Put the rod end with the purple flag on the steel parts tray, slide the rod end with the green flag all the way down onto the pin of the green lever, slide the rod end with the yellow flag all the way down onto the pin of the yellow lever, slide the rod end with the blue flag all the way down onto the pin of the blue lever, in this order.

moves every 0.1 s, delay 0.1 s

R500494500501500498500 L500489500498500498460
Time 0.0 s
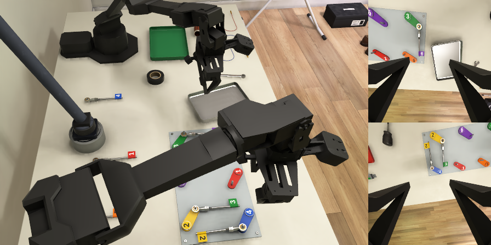C549 R538638334499600499488501599066 L517655425499600501489498599066

L499496497498500499460
L498506493498500501461
L496522486498501503500
L493539480498502506500
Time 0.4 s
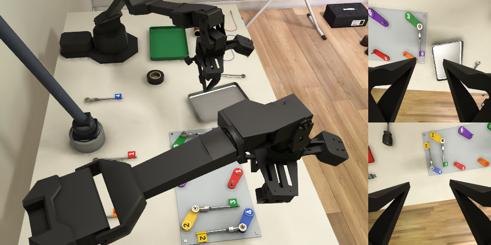C549 R538638334499600499488501599066 L517657423498600501489499599035

L491552476497502508500
L490559476497501508500
L492558480497500507500
L494551486497500505500
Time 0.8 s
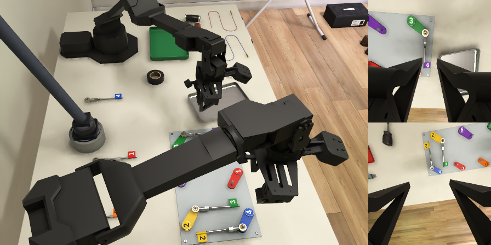C549 R538638334499600499488501599066 L514676416489599499490500600023

L496538490
L498524493
L499512495
L499503496499501500500
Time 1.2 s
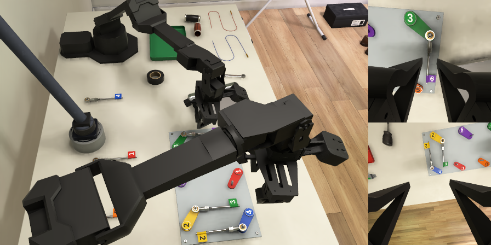C549 R538638334499600499488501599066 L514688414486599498490501599023

hold
hold
L501493497
L501496497
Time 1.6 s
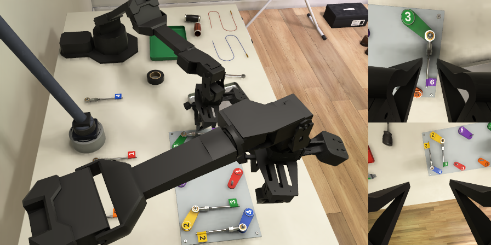C549 R537638334499600499488501599066 L513690415485599499490500600023

L502502497498501498500
L502510496
L502517497
L501516497499501499500
L501512498
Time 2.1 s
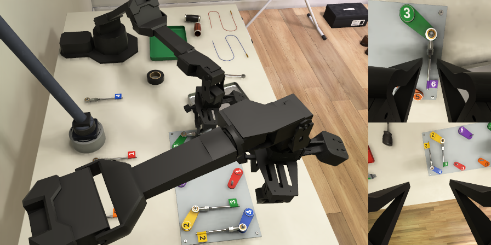C549 R537638334499600499488501599066 L514694414486599498491501600023

L501505498
hold
hold
L501497498499500499476
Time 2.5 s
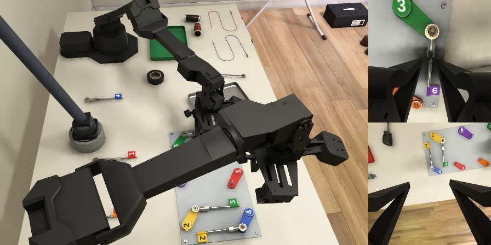C549 R537638334499600499488501599066 L514697414486599498491501600023

hold
hold
hold
hold
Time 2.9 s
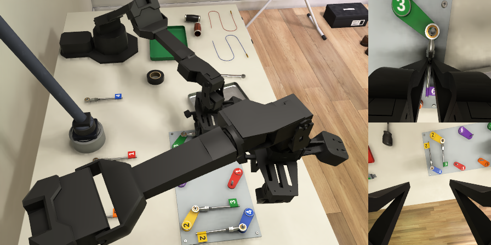C549 R537638334499600499488501599066 L514697414486599498491501600005

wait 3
L502482496497501498500
L504470494496501497500
L504463493495502496500
L505459493495502496500
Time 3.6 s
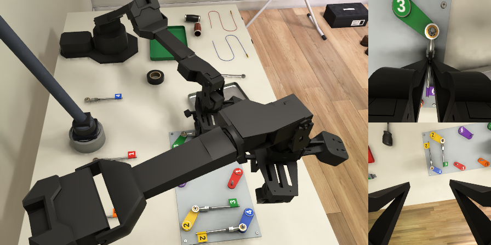C549 R537638334499600499488501599066 L514695414486599498493501600005

L505458493
L505454495
L509451500
L513448508
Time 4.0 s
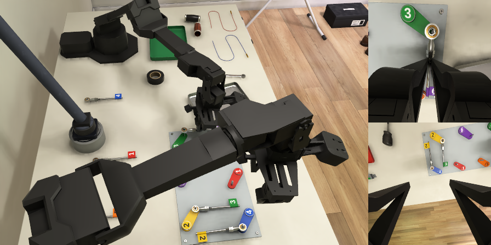C549 R537638334499600499488501599066 L514690414486599498494501600005

L522446524496499496500
L532448540
L538457556497498495500
L540470566
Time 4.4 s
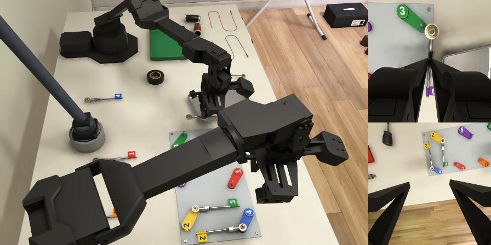C549 R537638334499600499488501599066 L521681424487599498495501600005

L535482566
L527491560497498496500
L517500544
L509507528
